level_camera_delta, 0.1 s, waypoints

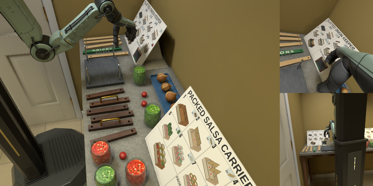R -74 538 988, 1 100 0, 67 0 74, 83, tips 20 4 149, 30 105 150, 8 108 150, -13 49 80. Base. Camera 711, 1 68 73, 100 -2 0

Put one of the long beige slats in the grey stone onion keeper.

R440500580500456501467t500517500i500482500m500483500r500500501 B500500500
